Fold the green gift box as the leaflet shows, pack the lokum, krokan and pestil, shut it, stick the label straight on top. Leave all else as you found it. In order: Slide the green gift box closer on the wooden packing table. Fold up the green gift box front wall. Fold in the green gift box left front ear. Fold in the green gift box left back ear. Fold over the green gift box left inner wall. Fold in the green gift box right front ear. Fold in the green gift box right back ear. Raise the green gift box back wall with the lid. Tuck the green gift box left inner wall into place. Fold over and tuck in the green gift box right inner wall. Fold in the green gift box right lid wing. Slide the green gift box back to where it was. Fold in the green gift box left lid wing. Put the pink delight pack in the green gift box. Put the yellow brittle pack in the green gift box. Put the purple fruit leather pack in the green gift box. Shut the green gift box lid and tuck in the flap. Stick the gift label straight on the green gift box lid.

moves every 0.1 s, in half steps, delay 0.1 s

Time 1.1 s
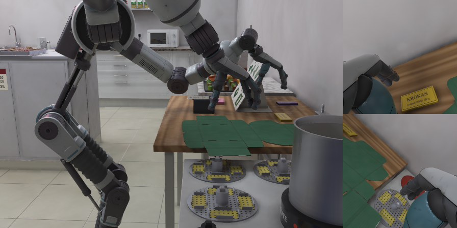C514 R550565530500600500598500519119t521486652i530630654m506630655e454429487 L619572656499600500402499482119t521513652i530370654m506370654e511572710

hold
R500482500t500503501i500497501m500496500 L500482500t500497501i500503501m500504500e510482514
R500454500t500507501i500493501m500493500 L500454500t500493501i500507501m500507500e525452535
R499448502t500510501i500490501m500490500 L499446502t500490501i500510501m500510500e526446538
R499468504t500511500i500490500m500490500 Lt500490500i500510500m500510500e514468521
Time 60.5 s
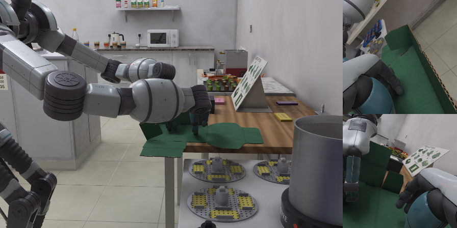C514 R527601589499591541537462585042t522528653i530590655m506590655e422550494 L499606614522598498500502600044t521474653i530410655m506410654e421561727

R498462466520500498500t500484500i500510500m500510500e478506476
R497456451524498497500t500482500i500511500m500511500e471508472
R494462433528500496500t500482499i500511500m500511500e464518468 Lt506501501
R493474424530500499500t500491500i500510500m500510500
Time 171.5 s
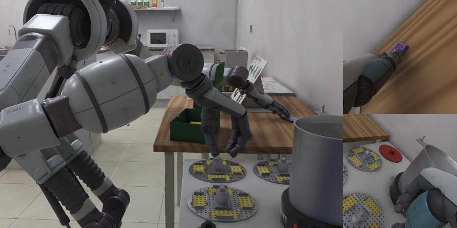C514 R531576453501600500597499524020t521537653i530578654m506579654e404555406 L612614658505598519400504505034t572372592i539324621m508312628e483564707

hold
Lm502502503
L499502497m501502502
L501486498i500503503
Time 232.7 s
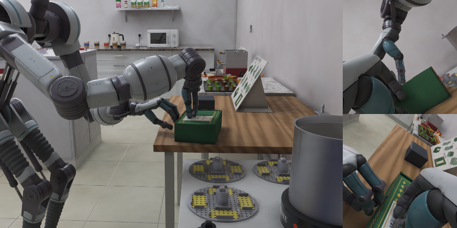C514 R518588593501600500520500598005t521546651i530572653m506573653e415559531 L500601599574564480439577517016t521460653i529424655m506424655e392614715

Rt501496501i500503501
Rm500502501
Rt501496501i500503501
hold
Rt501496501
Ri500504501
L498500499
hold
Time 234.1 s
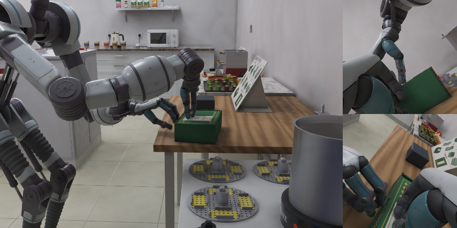C514 R517588594500600500520500598011t521543652i530574654m506575654e414560531 L499600599574564480439577517018t521461653i529423655m506423655e392614715

R502446492500502500500t500487501i500512500m500510500 L465468539502500507500t500510500i500490500m500490500e492494539
R499418483500506500500t500488500i500511500m500511500 L475452566503500509500t500509500i500491500m500492500e508484561
R494420458500514500500m500507500e493464462 L497444589504500514500m500495500e526472576
R490438432500522500500 L515446597505500516500e537464581
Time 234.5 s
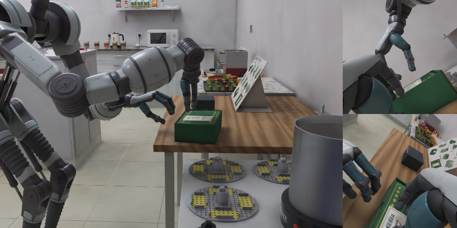C514 R517575590501600500524500597038t521529653i530587654m506587654e415554527 L494592610570568480434573518039t521471653i530412655m506413655e392611726

R487452408500528500500 L527446599505500516500e549456585
R485458403500532500500 L529446599505500518500e551450585
R485462403500532500500 L529446601505500518500e549446583
R484460405500532500500 L526448596505498516500e544442579
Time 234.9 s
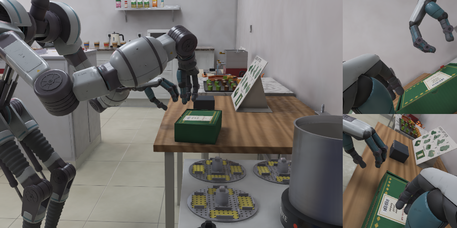C514 R514566571501600500544500590040t521528653i530588655m506588654e407551515 L499581630561577482426564521040t521472653i530412655m506412655e401602743

R485462407500530500500 L520460576505498512500
R486462412500528500500 L515472551503500509500
R488474431500522500500 L507488523
R492484453500516500500
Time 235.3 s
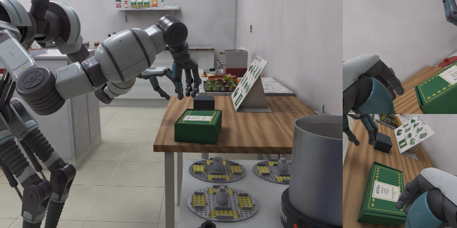C514 R512558554501600500561500579040t521528653i530588655m506588654e399548507 L502575642556581484422558522040t521472653i529412655m506412655e406594753

R498492479 L500500500
R500496494
hold
hold
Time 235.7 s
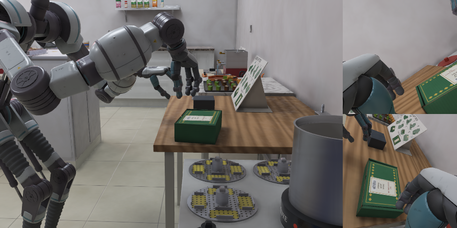C514 R511557551501600500563500577040t521528653i530588655m506588654e398548505 L502575642556581484421558522040t521472653i529412655m506412655e406594753

R500500500
hold
hold
hold
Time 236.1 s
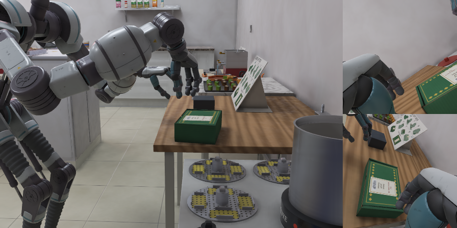C514 R511557551501600500563500577040t521528653i530588655m506588654e398548505 L502575642556581484422558522040t521472653i529412655m506412655e406594753

hold
hold
hold
hold
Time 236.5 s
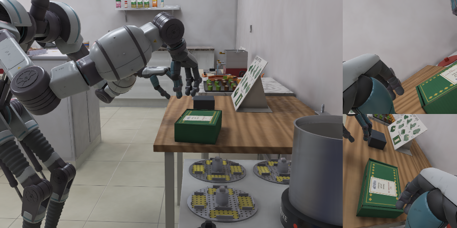C514 R511557551501600500563500578040t521528653i530588655m506588654e398548505 L502575642556581484422558522040t521472653i529412655m506412655e406594753

done
